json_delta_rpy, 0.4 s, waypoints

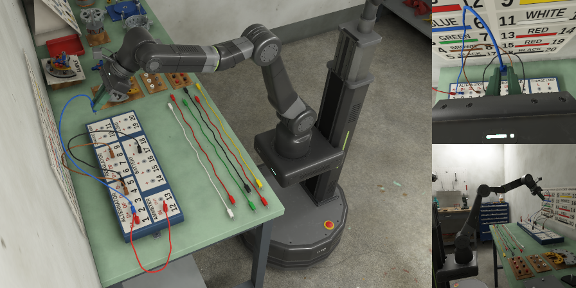R 769 -23 317, 70 0 -71, 0 -100 1, 11. Base. Camera 826 958 1146, -27 -62 -74, -91 42 -1

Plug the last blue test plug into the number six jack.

{"arm": {"position": {"x": -10.7, "y": 38.0, "z": -155.9}, "rotation": {"roll": 0.4, "pitch": -1.5, "yaw": -0.5}, "grip": 0.00}}
